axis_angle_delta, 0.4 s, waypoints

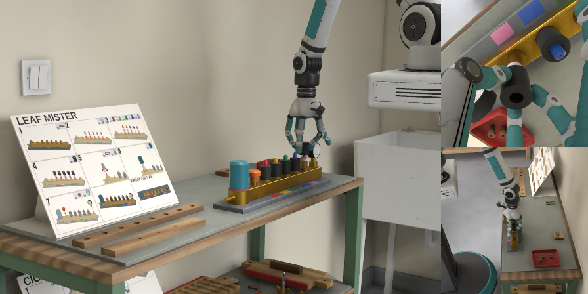R 445 -234 134, 0 0 -100, 98 -19 0, 26, tips 0 -19 146, 88 -29 145, 13 18 146, -12 17 146, -98 -32 141. Camera -163 1670 441, 42 -89 -16, -90 -43 1

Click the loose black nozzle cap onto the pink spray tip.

position: 0.0 0.0 -1.1; gripper: 1.1; thumb: 0.0 2.0 -1.2; index: 0.1 0.0 0.0; middle: -1.3 -1.7 -1.2; ring: 1.4 -1.5 -1.1; little: -0.1 0.0 -0.1
